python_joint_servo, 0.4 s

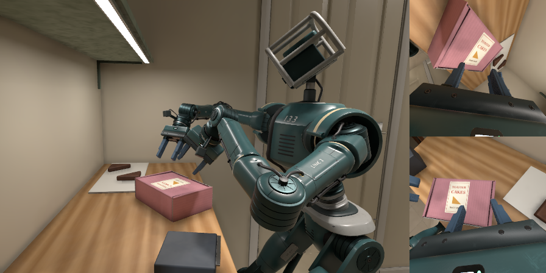R joints 101 60 -93 115 -87 52 6, 494 -147 998, 42 50 -75, 77 -64 0, 58. L joints 73 34 -60 125 -113 77 140, 427 4 1007, 41 -55 -73, 68 -36 64, 58. Torso joints 331. Base. Camera 510 817 1224, -16 -97 -16, -99 16 2
right.servo_j([1.756, 1.046, -1.630, 2.012, -1.520, 0.909, 0.112])
right.gripper.move(0.058)
left.servo_j([1.268, 0.600, -1.050, 2.182, -1.980, 1.351, 2.449])
left.gripper.move(0.058)
torso.move(0.331)
base.move(0.000, 0.000, 0.000)

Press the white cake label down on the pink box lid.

right.servo_j([1.681, 0.856, -1.653, 1.831, -1.591, 0.843, 0.137])
right.gripper.move(0.004)
left.servo_j([1.232, 0.465, -1.200, 2.374, -2.208, 1.444, 2.585])
left.gripper.move(0.004)
base.move(0.000, 0.000, -0.001)
